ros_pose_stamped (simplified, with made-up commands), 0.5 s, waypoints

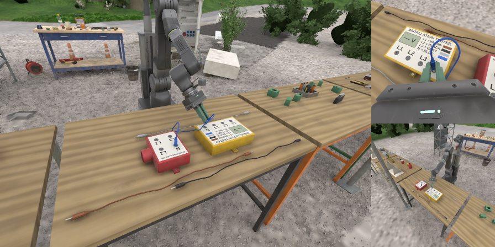R 575 34 101, 59 34 -73, 50 -87 0, 12. Base. Camera 1109 -349 506, -73 39 -56, 43 90 6
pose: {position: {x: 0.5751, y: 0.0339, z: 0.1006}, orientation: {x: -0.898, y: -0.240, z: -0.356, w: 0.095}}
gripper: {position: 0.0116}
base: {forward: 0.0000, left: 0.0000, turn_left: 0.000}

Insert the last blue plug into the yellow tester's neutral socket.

pose: {position: {x: 0.5761, y: 0.0344, z: 0.0920}, orientation: {x: -0.898, y: -0.240, z: -0.357, w: 0.095}}
gripper: {position: 0.0000}
base: {forward: 0.0000, left: -0.0001, turn_left: 0.000}
